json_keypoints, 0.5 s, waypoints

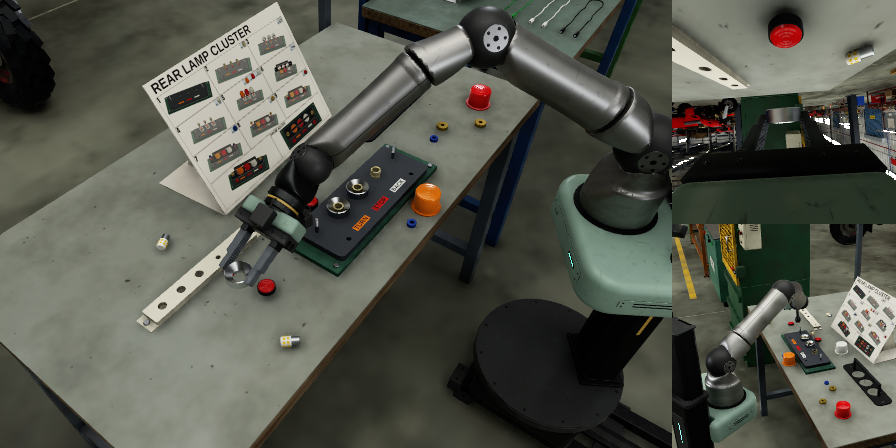R 766 282 100, 48 75 -45, -84 53 -1, 46. Base. Camera 566 834 810, 4 -69 -73, -100 -7 1
{"arm": {"points": [707.9, 192.0, 154.2, 793.7, 264.5, 100.6, 737.6, 300.0, 100.0]}, "base": [0.0, 0.0, 0.000]}

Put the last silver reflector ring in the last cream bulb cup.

{"arm": {"points": [649.7, 18.5, 151.4, 692.9, 120.2, 96.6, 636.7, 128.3, 96.7]}, "base": [-0.2, 0.1, 0.000]}
